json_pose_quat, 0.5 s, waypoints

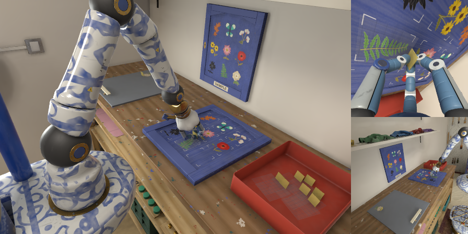R 528 51 42, 49 1 -87, 87 0 49, 0, tips 0 -6 146, 5 5 146, -5 6 146. Base. Camera 10 -493 593, 51 68 -53, 81 -59 3
{"arm": {"position": [0.528, 0.051, 0.042], "rotation": [0.176, 0.684, 0.685, 0.181], "gripper": 0.000, "thumb": [0.000, -0.006, 0.146], "index": [0.005, 0.005, 0.146], "middle": [-0.005, 0.006, 0.146]}, "base": [0.000, 0.000, 0.000]}

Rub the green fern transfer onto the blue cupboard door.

{"arm": {"position": [0.521, 0.051, 0.046], "rotation": [0.264, 0.656, 0.654, 0.267], "gripper": 0.021, "thumb": [0.000, 0.013, 0.133], "index": [-0.018, -0.010, 0.126], "middle": [0.018, -0.010, 0.126]}}
